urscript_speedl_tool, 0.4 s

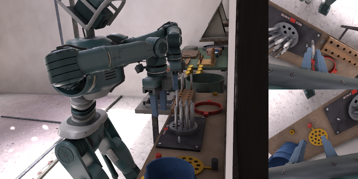R 56 340 832, 1 100 0, 59 0 81, 44. L 157 372 1170, 0 100 1, 6 -1 100, 11. Base. Camera 540, -3 30 95, 100 8 0

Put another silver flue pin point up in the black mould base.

speedl(in_tool([0.000, 0.000, 0.000, 0.00, 0.00, 0.00]), a=5) # right
rq_move(154) # right
speedl(in_tool([0.041, -0.213, 0.014, 0.00, 0.00, 0.00]), a=5) # left
rq_move(255) # left
set_base([0.000, 0.000, 0.000])
